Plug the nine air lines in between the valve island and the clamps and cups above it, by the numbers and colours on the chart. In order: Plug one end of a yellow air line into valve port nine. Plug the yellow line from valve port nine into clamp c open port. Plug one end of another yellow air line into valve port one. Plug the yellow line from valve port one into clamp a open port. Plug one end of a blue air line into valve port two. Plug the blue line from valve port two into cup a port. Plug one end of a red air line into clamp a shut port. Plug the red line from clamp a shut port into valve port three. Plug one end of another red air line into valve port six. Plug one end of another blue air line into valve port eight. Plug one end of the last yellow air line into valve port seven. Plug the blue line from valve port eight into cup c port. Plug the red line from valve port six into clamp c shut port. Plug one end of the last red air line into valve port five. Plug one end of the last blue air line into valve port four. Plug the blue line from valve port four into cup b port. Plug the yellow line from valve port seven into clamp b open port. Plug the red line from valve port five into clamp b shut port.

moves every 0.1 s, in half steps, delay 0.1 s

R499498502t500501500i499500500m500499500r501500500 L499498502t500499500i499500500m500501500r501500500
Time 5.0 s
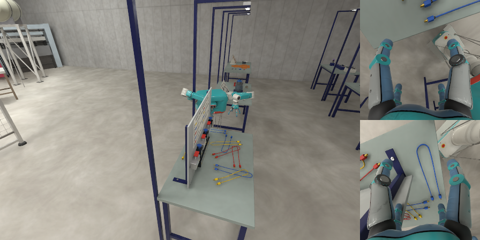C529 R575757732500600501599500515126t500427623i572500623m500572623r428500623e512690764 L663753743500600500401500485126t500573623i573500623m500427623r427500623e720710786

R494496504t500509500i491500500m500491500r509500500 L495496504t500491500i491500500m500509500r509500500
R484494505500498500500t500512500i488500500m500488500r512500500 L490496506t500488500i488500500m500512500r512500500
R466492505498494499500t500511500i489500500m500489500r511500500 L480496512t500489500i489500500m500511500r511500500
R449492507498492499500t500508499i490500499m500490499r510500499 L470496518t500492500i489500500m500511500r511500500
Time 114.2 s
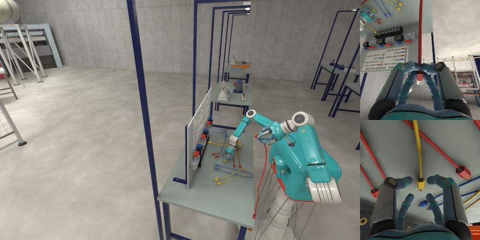C529 R613801590478597490468483407042t500473623i527500623m500528623r472500623e670701627 L608640444443573537505548412012t500509621i509500622m500483623r483500623e644652372

R503532499t500506498i492500498m500491497r508500498
R501528498t500498501i503500501m500503501r498500501
R503520499r498500501
hold
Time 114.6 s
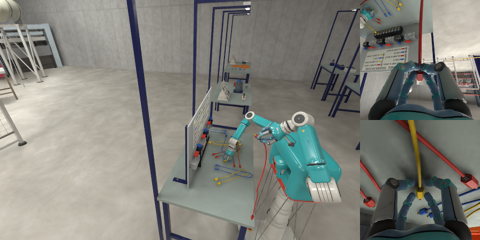C529 R613807589478597489468483407031t500478622i522500622m500522622r477500622e668706626 L608640444443573537505548412012t500509621i509500622m500483623r483500623e644652372

Rt500495502i504500502
Ri505500502
Rt500494502
Rt500497502i502500502m500498500r502500500
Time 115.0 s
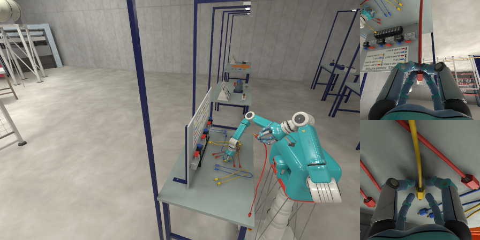C529 R613807589478597490468483407034t500478622i523500622m500526623r474500623e668706626 L608640444443573537504548412012t500509621i509500622m500483623r483500623e644652372

R503502499t500501502i499500502m500495500r505500500 Lt500480485i469500474m500534474r534500474
R504498500i498500501 Lt500482488i472500478m500531478r531500478
R504502500t500503501i497500501m500495500r505500500
R503506499t500504500i496500500m500495500r505500500
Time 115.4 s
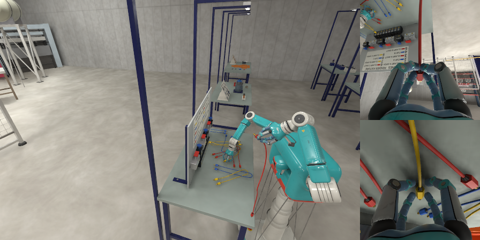C529 R613807590478597489468483407029t500479623i521500623m500522623r478500623e669706626 L608640444443573537505548412012t500509621i509500622m500483623r483500623e644652372

R503508499t500504500i496500500m500495500r505500500
Rt500504501i496500501m500495500r505500500
Rt500503501i497500501m500500499r500500499
Rt500503501i497500501
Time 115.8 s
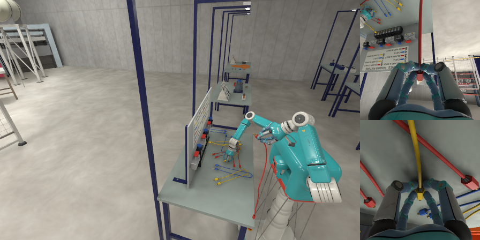C529 R613807589478597489468483407019t500486622i516500623m500519624r482500624e669706626 L608640443443573537504548412012t500509621i509500622m500483623r483500623e644652372

Rt500504500i496500500m500500499r500500499
Ri496500500
Rt500504500i496500500m500501500r499500500
Rt500499500i496500500
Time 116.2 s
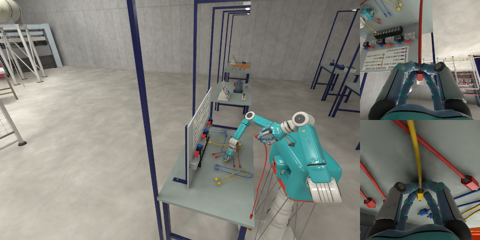C529 R613807590478597489468483407017t500489623i512500623m500520623r481500623e669706626 L608640444443573537504548412012t500509621i509500622m500483623r483500623e644652372

Ri497500500
Rt500509495i486500492m500485494r515500494
R501502498t500521486i471500478m500469481r531500481
R501498498t500529476i462500462m500460466r540500466
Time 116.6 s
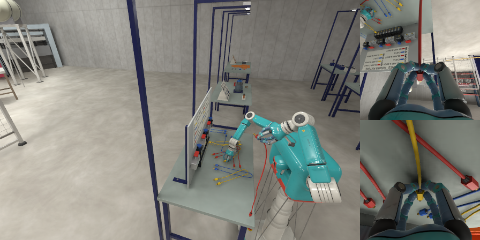C529 R613808590478597489468483407014t500490622i510500622m500518622r483500622e669706626 L608640444443573537505548412012t500509621i509500622m500483623r483500623e644652372

R501486498t500528477m500461467
R500472500t500524481i467500470m500466473r534500473
R502458501t500520486i472500478m500471480r529500480
R503452499
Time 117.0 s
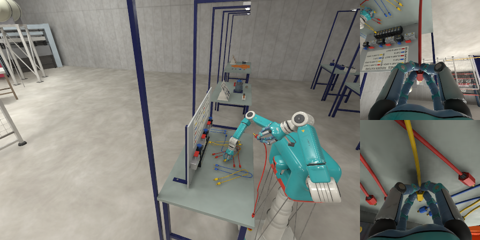C529 R613804589478597489468483407013t500491621i509500622m500517622r483500622e669705626 L608640444443573537505548412012t500509621i509500622m500483623r483500623e644652372

R502466501
R500486500
hold
hold
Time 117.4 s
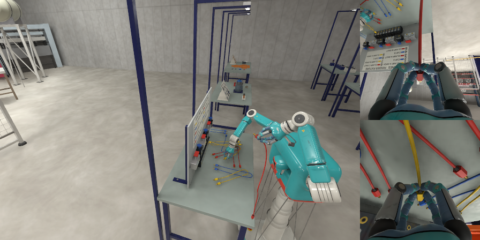C529 R613799589478597489468483407013t500491622i509500622m500517622r483500622e671701627 L608640444443573537504548412012t500509621i509500622m500483623r483500623e644652372

hold
hold
hold
R502480501
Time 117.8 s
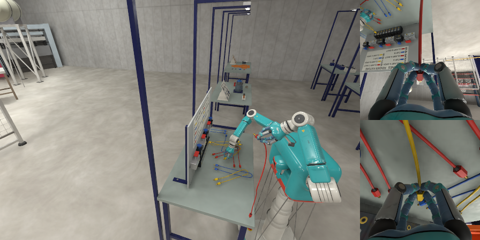C529 R613799589478597489468483407013t500491622i509500622m500517622r483500622e671701627 L608640444443573537505548412012t500509621i509500622m500483623r483500623e644652372

R502456501
R499424502500502500500
R495402509500506500500
R485402528500516500500
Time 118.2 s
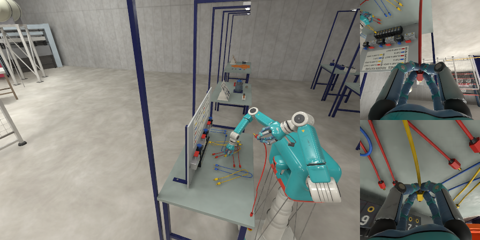C529 R613788590478597489467482407013t500491622i509500622m500517622r483500622e674696628 L608640444443573537505548412012t500509621i509500622m500483623r483500623e644652372

R471412548500526500500
R453432570500532500500e510470498
R440446586499536502500
R434454594499538502500
